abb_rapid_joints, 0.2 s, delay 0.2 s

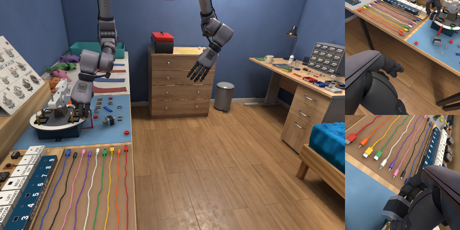R joints -15 0 99 -15 -65 7, 330 -315 132, -30 -17 -94, 95 -15 -28, 35, tips 14 21 124, 23 71 126, 5 71 125, -12 42 56, -28 40 51. L joints -35 26 138 51 -86 0, 180 211 269, -53 -26 -81, -77 55 32, 96, tips 15 12 123, 26 -105 124, 5 -106 125, -16 -106 122, -40 -102 103. Torso joints 772. Base. Camera 1217 -128 568, -86 20 -46, 19 98 5
T_ROB_R: MoveAbsJ [-14.6,-0.4,99.1,-14.9,-65.4,7.4], vmax, fine, tool0;
T_ROB_R: g_MoveTo 34.9;
T_ROB_R: Set_thumb [14.5,20.9,124.1];
T_ROB_R: Set_index [22.6,70.8,125.5];
T_ROB_R: Set_middle [5.0,70.8,125.4];
T_ROB_R: Set_ring [-11.7,42.5,55.7];
T_ROB_R: Set_little [-27.7,39.7,50.8];
T_ROB_L: MoveAbsJ [-34.5,25.7,137.7,51.4,-85.9,0.1], vmax, fine, tool0;
T_ROB_L: g_MoveTo 96.0;
T_ROB_L: Set_thumb [15.0,12.0,123.1];
T_ROB_L: Set_index [25.9,-105.4,124.4];
T_ROB_L: Set_middle [5.0,-106.2,125.3];
T_ROB_L: Set_ring [-16.1,-106.3,121.7];
T_ROB_L: Set_little [-39.7,-102.0,103.2];
Set_torso [771.6];
Set_base [0.0,0.0,0.0];

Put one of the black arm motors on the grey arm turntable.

T_ROB_R: MoveAbsJ [-20.5,7.9,110.4,4.5,-66.4,-24.9], vmax, fine, tool0;
T_ROB_R: g_MoveTo 20.0;
T_ROB_R: Set_thumb [16.9,48.1,116.3];
T_ROB_R: Set_index [21.7,56.2,122.0];
T_ROB_R: Set_middle [5.0,57.3,120.9];
T_ROB_R: Set_ring [-11.6,42.5,55.6];
T_ROB_R: Set_little [-27.2,39.0,51.3];
T_ROB_L: MoveAbsJ [-34.5,25.6,137.7,51.2,-86.0,0.0], vmax, fine, tool0;
Set_base [-0.1,-0.1,0.0];
